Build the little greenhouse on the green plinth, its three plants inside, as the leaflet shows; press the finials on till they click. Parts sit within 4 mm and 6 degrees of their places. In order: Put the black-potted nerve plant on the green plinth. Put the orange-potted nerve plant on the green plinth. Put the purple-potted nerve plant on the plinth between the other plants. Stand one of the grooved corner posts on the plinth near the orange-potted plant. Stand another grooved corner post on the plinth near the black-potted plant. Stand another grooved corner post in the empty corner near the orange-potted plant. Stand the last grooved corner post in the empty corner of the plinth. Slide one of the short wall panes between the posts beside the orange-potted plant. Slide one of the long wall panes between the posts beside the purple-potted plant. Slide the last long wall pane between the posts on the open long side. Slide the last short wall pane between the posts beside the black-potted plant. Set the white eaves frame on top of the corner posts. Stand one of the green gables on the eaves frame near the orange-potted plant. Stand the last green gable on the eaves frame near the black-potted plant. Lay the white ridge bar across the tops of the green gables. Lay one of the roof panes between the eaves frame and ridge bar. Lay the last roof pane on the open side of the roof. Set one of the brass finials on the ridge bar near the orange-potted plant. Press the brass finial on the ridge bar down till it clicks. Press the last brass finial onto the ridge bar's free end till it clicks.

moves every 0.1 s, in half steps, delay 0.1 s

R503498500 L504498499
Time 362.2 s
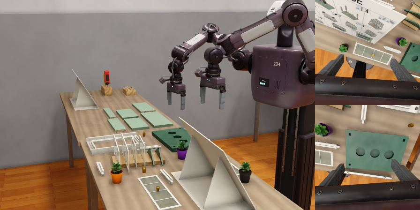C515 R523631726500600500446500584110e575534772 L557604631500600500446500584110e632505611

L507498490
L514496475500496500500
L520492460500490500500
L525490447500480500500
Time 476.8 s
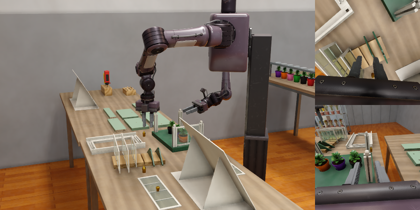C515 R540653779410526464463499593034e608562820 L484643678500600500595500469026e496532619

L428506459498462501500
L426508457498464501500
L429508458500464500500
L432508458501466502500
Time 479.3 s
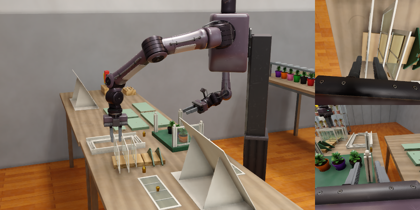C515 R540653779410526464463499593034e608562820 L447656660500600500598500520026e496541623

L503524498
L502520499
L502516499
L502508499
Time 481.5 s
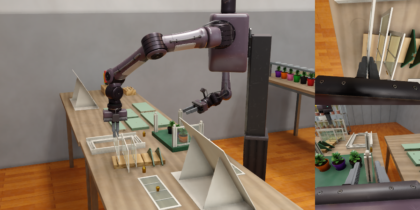C515 R540653779410526464463499593034e608562820 L447647662500600500598500520003e495537622

L516414563500496500500
L526422573499496498500
L537434577499494498500e489468533
L547444580500494500500
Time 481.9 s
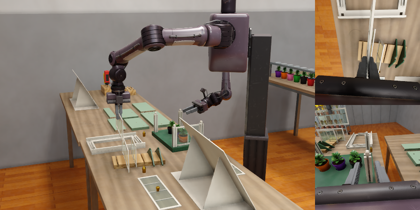C515 R540653779410526464463499593034e608562820 L453627679500600499597500524003e494527625

L554454580500494500500
L561460579502494499500e493480538
L565466578502496499500e493474545
L571474577500496500500e495476554
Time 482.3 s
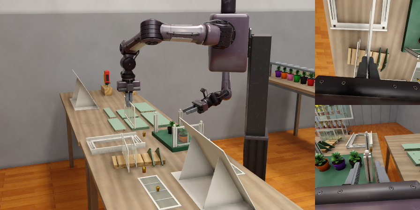C515 R540653779410526464463499593034e608562820 L464619695500600500596500528003e493524631

L576482576500494500500e497476560
L579486573500494500500e498484558
L579488571502494499500e499498556
L583496568502494499500e502494560
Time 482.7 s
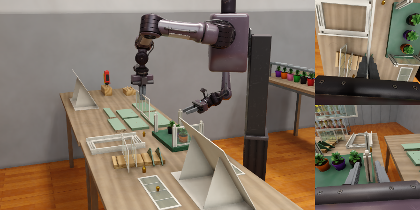C515 R540653779410526464463499593034e608562820 L481616712500600499595500532003e492519643

L585502564500494500500e507488570
L586508559500496500500e508500568
L578514549502496499500e508514558
L565520537
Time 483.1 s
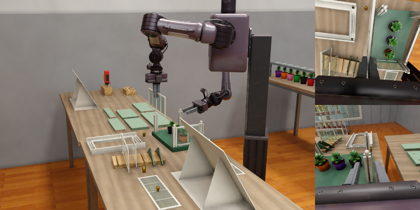C515 R540653779410526464463499593034e608562820 L499617726500600499593500536003e493518657

L547526523501498502500
L527530510
L513528500
L506522498
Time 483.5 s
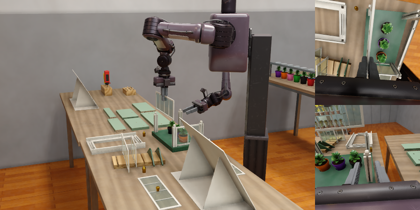C515 R540653779410526464463499593034e608562820 L508623731499600500593501537003e495523665

L503514498
L500506497
hold
hold
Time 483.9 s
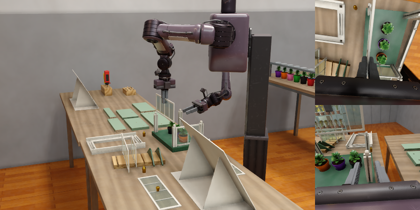C515 R540653779410526464463499593034e608562820 L508626731500600500593500537003e495525666

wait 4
L502498496
hold
hold
hold
L500504497
L500510497
L502512496
